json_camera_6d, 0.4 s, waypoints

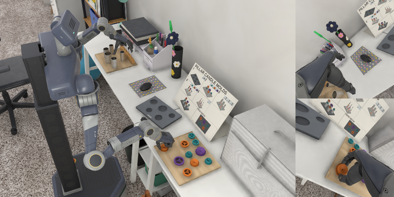R 93 268 1678, 1 76 65, 91 -28 31, 34, tips 15 21 124, 24 70 125, 6 71 125, -10 40 66, -22 39 59. L -164 -314 1974, 1 76 65, -94 24 -26, 96, tips 15 12 123, 23 -106 124, 6 -106 125, -10 -40 66, -22 -39 60. Base. Camera 1323, -1 -76 -65
{"right": {"position": [0.093, 0.268, 1.678], "rotation": [-0.418, -0.588, 0.693, 0.908, -0.279, 0.312], "gripper": 0.034, "thumb": [0.015, 0.021, 0.124], "index": [0.024, 0.070, 0.125], "middle": [0.006, 0.071, 0.125], "ring": [-0.010, 0.040, 0.066], "little": [-0.022, 0.039, 0.059]}, "left": {"position": [-0.164, -0.314, 1.974], "rotation": [0.352, 0.602, -0.717, -0.936, 0.235, -0.262], "gripper": 0.096, "thumb": [0.015, 0.012, 0.123], "index": [0.023, -0.106, 0.124], "middle": [0.006, -0.106, 0.125], "ring": [-0.010, -0.040, 0.066], "little": [-0.022, -0.039, 0.060]}, "base": [0.000, 0.000, 0.000]}

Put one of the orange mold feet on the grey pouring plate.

{"right": {"position": [0.091, 0.245, 1.672], "rotation": [-0.438, -0.578, 0.688, 0.899, -0.296, 0.324], "gripper": 0.018, "thumb": [0.016, 0.034, 0.122], "index": [0.023, 0.065, 0.124], "middle": [0.006, 0.067, 0.124], "ring": [-0.010, 0.040, 0.061], "little": [-0.020, 0.040, 0.055]}, "left": {"position": [-0.164, -0.314, 1.974], "rotation": [0.352, 0.603, -0.716, -0.936, 0.235, -0.262], "gripper": 0.096, "thumb": [0.015, 0.012, 0.123], "index": [0.023, -0.106, 0.124], "middle": [0.005, -0.106, 0.125], "ring": [-0.010, -0.040, 0.067], "little": [-0.021, -0.038, 0.060]}, "base": [0.000, 0.000, 0.000]}
